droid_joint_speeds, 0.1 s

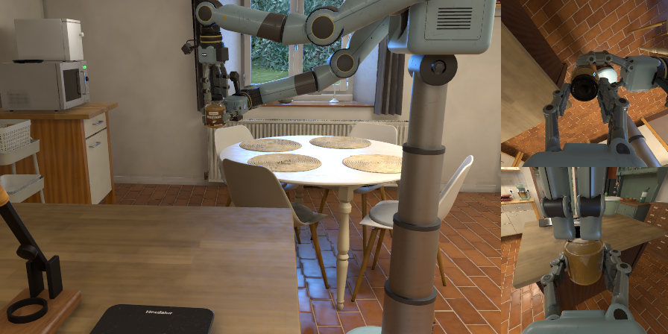R joints 34 -10 41 79 -57 78, 626 69 213, 40 90 -16, 92 -40 3, 57. L joints 58 -14 44 -2 -102 162, 624 72 273, -2 -10 -99, -50 -86 10, 48. Torso joints 733. Camera 397 1395 412, 9 -96 -25, -100 -9 0

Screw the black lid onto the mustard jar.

[0.00, 0.00, 0.00, 0.00, 0.00, 0.00, 0.58, -0.05, 0.01, 0.11, 0.03, -0.01, -1.92, 0.63, 0.000]
